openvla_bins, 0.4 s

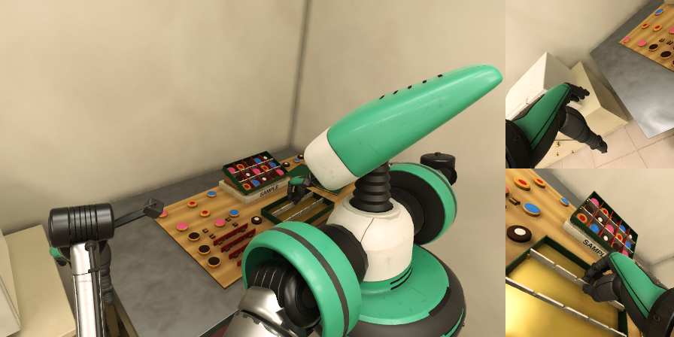R 166 130 1183, -11 85 51, -67 -44 59, 0, tips 15 38 124, 24 52 125, 6 53 126, -10 42 58, -22 41 52. L -286 202 544, -6 89 45, 65 38 -66, 96, tips 15 12 123, 21 -106 124, 4 -106 125, -13 -107 122, -28 -104 102. Base. Camera 689, 6 -89 -45

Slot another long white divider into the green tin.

128 134 131 128 128 128 0 128 127 128 128 128 128 128 128 128 128 128 128 128 128 128 128 128 128 128 128 128 255 128 128 128 128 128 128 128 128 128 128 128 128 128 128 128 128 128 128
